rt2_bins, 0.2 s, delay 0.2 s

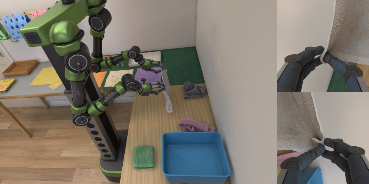R 451 -70 293, 92 28 -27, 31 -9 95, 0, tips 0 -4 142, 12 10 147, -12 3 143. L 449 146 285, 95 -17 -28, -31 -15 -94, 0, tips 0 7 146, 12 -6 148, -12 -4 148. Base. Camera 508 -933 1062, -18 73 -66, 98 9 -17

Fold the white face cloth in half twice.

0 128 128 128 128 128 128 255 128 128 128 128 128 128 128 128 128 128 128 128 128 128 128 255 128 128 128 128 128 128 128 128 128 128 128 128
